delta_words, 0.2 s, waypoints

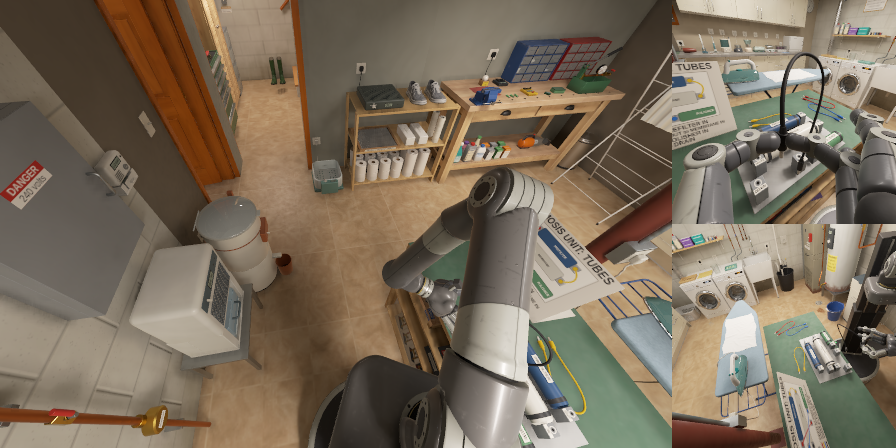R 441 746 260, 88 23 -41, -42 0 -91, 5, tips 0 -17 158, 30 95 176, 0 12 160, -30 95 177. Base. Camera 998, 0 76 65, 100 0 0

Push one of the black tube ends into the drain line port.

R right 0 close 5t500515492i500500500m500475482 B500500500
